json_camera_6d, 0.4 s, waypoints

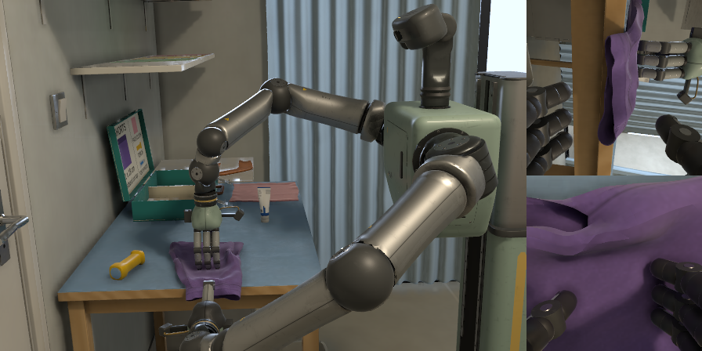R -141 215 1444, 3 97 23, 3 23 -97, 60, tips 0 -40 144, 23 37 146, 0 38 147, -23 38 147. L -115 287 1231, 0 -15 99, -3 -99 -15, 68, tips 0 44 145, 23 -43 146, 0 -43 146, -23 -42 147. Base. Camera 1352, -3 -97 -24
{"right": {"position": [-0.141, 0.215, 1.444], "rotation": [0.999, -0.038, 0.019, 0.027, 0.231, -0.973], "gripper": 0.060, "thumb": [0.000, -0.040, 0.144], "index": [0.023, 0.037, 0.146], "middle": [0.000, 0.038, 0.147], "ring": [-0.023, 0.038, 0.147]}, "left": {"position": [-0.115, 0.287, 1.231], "rotation": [-1.000, 0.029, 0.000, -0.028, -0.988, -0.149], "gripper": 0.068, "thumb": [0.000, 0.044, 0.145], "index": [0.023, -0.043, 0.146], "middle": [0.000, -0.043, 0.146], "ring": [-0.023, -0.042, 0.147]}, "base": [0.000, 0.000, 0.000]}

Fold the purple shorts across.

{"right": {"position": [-0.141, 0.217, 1.446], "rotation": [0.999, -0.040, 0.016, 0.025, 0.238, -0.971], "gripper": 0.058, "thumb": [0.000, -0.040, 0.145], "index": [0.023, 0.039, 0.146], "middle": [0.000, 0.036, 0.147], "ring": [-0.023, 0.036, 0.147]}, "left": {"position": [-0.118, 0.285, 1.246], "rotation": [-1.000, 0.029, -0.002, -0.028, -0.989, -0.148], "gripper": 0.066, "thumb": [0.000, 0.043, 0.145], "index": [0.023, -0.041, 0.146], "middle": [0.000, -0.041, 0.146], "ring": [-0.023, -0.040, 0.147]}, "base": [0.000, 0.000, 0.000]}
